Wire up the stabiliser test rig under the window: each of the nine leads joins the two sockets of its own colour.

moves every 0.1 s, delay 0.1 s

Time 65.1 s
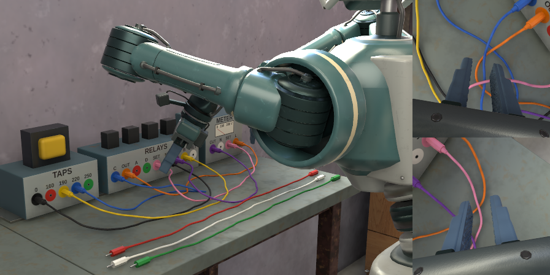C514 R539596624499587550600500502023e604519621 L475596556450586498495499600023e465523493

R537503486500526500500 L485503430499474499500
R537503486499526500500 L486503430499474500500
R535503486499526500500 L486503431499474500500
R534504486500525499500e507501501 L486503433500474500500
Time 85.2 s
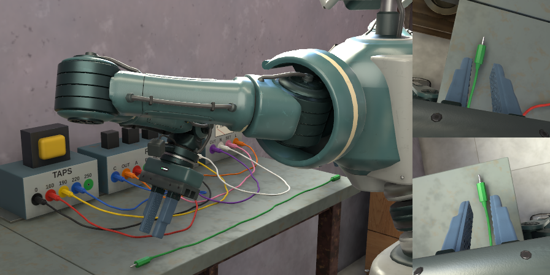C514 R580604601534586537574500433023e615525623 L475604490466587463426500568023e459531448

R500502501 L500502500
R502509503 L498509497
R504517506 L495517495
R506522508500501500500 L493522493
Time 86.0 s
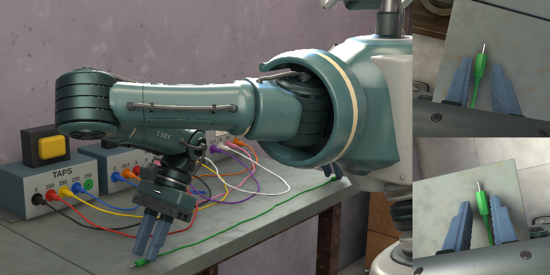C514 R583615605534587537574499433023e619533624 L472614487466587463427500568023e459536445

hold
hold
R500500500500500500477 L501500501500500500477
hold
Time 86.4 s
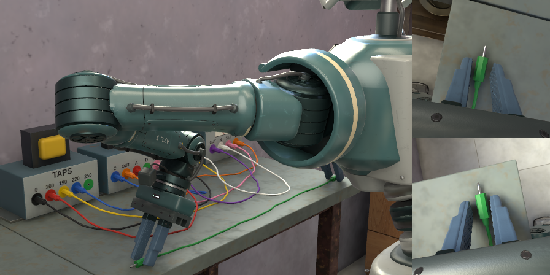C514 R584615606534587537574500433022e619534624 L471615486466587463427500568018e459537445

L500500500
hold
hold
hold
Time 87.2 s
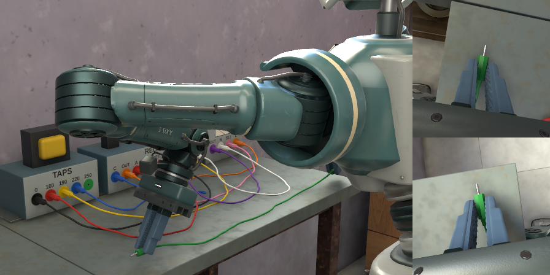C514 R580605604527587541583500444012e620529624 L472605489461587469437500578011e460533443

R460473491500479500500 L494473524500520500500
R445486490500477500500 L488483532499522500500
R437495490500477500500e445488492 L482493537499523500500
R436499490500477500500 L480497539500523500500
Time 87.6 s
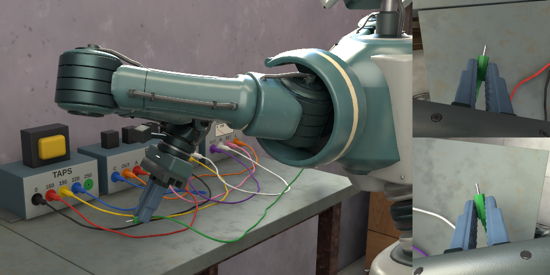C514 R560599601515587548596499470012e602522622 L468599501454587480461501592011e460528448

R436500490500477501500 L481499540501523500500
R435500490499477501500 L481500541501523501500e498494513
R434500490499477501500 L481500541500523501500
R434500490500477501500 L481499540500523500500
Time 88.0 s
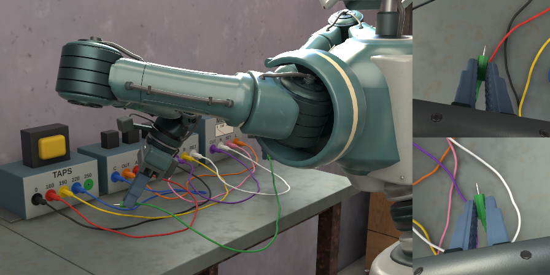C514 R532599597499587550600499504012e584522616 L460598519450586497494500600011e459526455

R435500491500477501500 L481499540500524500500
R435499491500477501500 L480499540501524500500
R435500491500478501500 L481500540500523500500
R434500491500477501500 L481500540500523500500
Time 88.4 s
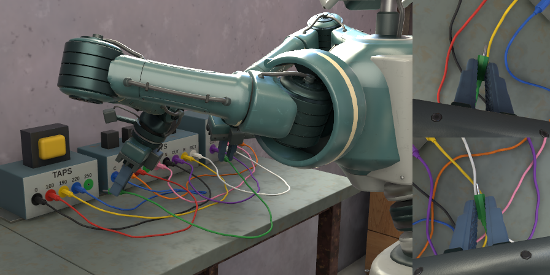C514 R504598592482587546593499536012e570524609 L452598536452587514529500596011e458526459

R435500491500477501500 L481500539500523500500e500498513
R438501492500478501500 L482501538500523500500
R444506494500480501500 L483506534500521500500
R454512498500482501500 L485513528501518500500
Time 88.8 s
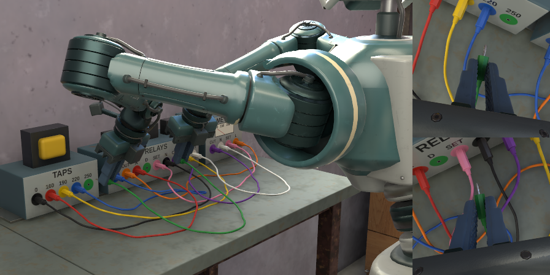C514 R478599589469587538577499564012e558529601 L444599552460587528558500581011e458526466

R471517503500487501500 L489517518501512500500
R486518506500493501500 L493517509500507500500
R496513505500497501500 L497511503
hold
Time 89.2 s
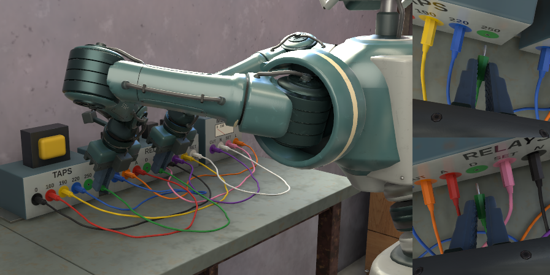C514 R470606590463587534568500574012e556535599 L440606558464587534568500573011e458530469

hold
R500500501
R499500502 L500500500
R497499504 L497500503
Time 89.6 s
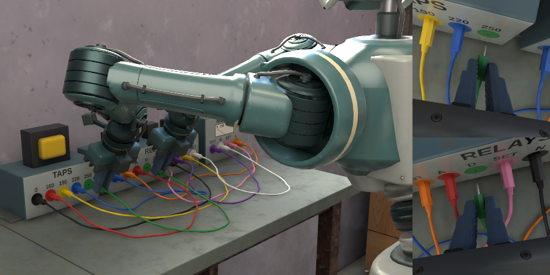C514 R470606590463587534568500574012e556535599 L441606558463587534568500573011e458530469

R495498507 L493499506
R492499509 L491499508
R490500510 L489500509
R487500511 L487500511
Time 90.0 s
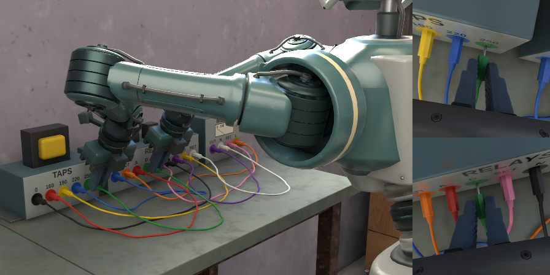C514 R467606593463587534568500574012e555536598 L437606561464587533568500573011e458531471

R486500513 L485499513
R488500511 L487499511
R491500508
hold
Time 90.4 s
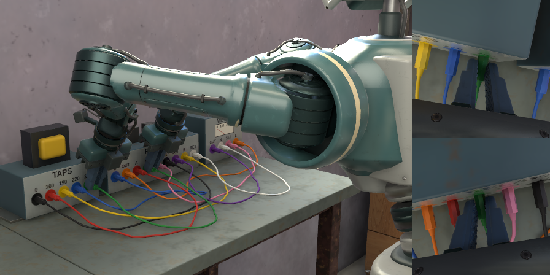C514 R465605595465588533568499573012e553538596 L436606562465588532568500574011e458531474

hold
R497500503 L496499503
R501500499 L500500498
R501500498 L501500498
R501499499 L501499498
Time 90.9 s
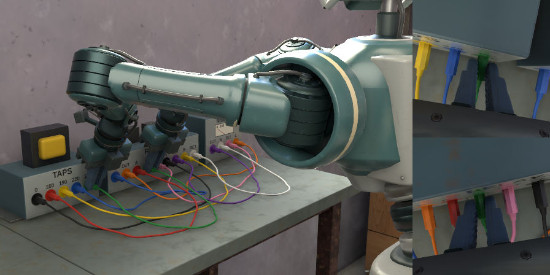C514 R465606595463587534568500574012e554537598 L436606562464587534568500573011e458531472

hold
R501499499
R501499499500500500511 L501500498500500500512
R500499499 L500500499
R500499500
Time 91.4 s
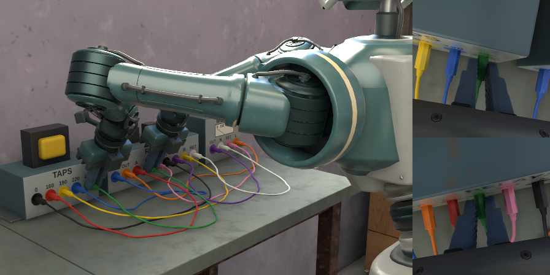C514 R465606595463587534568500574017e554537598 L436606562464587534568500573019e458531472

hold
R501499500 L501499500
R504490496 L503492497
R509480493 L506484494
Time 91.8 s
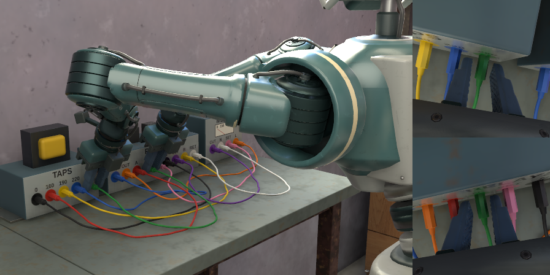C514 R465605595463587534568500574023e555536598 L436605562464587534568500573023e458530471

R520471494 L512476491e502484488
R530466497500500500532e523470517 L517471489500500500532
R541467503 L522469487
R550472508 L527470486
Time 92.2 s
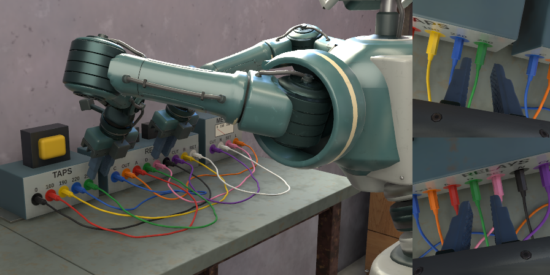C514 R475592593463586534568500574031e564524605 L442594558463587534568500573034e459524465

R554475511 L531472486
R554475512 L532473486
R554475511 L532473485
R553475511501501499500 L531474485
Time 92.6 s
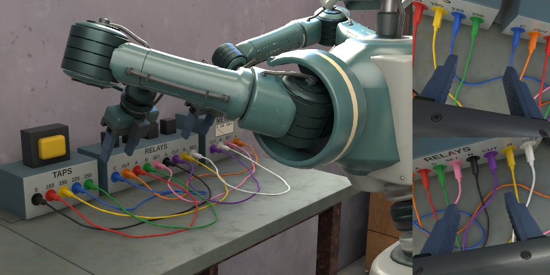C514 R498581597463586534568501574055e585516615 L455582551463587534568500573055e461518459

R549477510 L529476487
R542481509e543490507 L525479489
R532486507 L518485492500501500500
R522490505 L512490494e504492496
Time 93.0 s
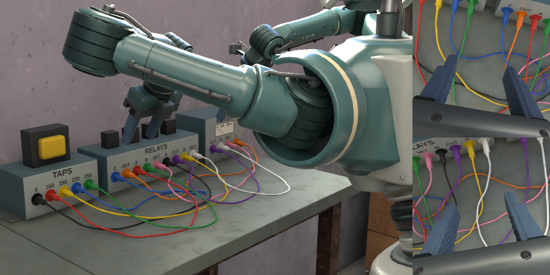C514 R517572600463586534568500573055e603512618 L466572546463587534568500573055e462514455

R511495502 L506495497
hold
hold
hold
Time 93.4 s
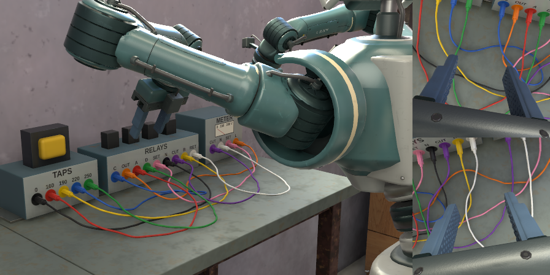C514 R521570601464587534568500573055e606512619 L469570544463587534569500573055e463513455

hold
hold
L500500500
hold
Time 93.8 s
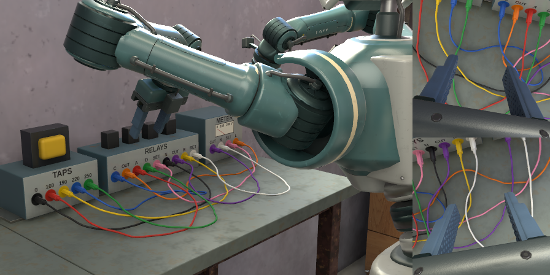C514 R521570601464587534568500573055e606512619 L468570544464587534569500573055e463513455

hold
hold
hold
hold
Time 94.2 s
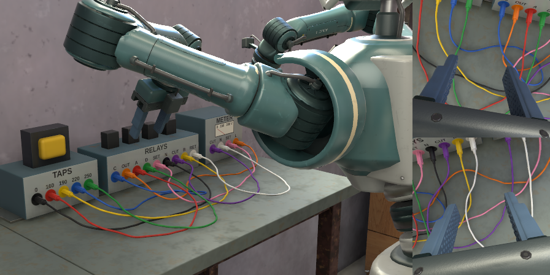C514 R521570601464587534569500573055e606512619 L468570544464587534569500573055e463513455

done
